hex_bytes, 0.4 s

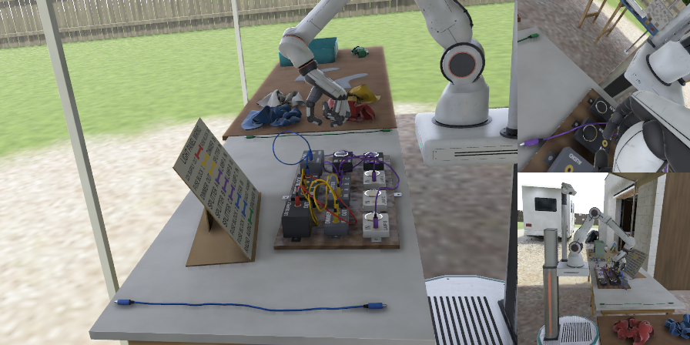R 163 540 1748, -21 98 -7, 97 20 -14, 10, tips 24 44 155, 25 89 156, 9 62 105, -14 57 94, -31 56 85. Base. Camera 687, -4 36 93, 99 11 0

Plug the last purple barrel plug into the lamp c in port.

B4867A97D6EFAFA64BED0800800800800800800800800800800800800800800800800800800
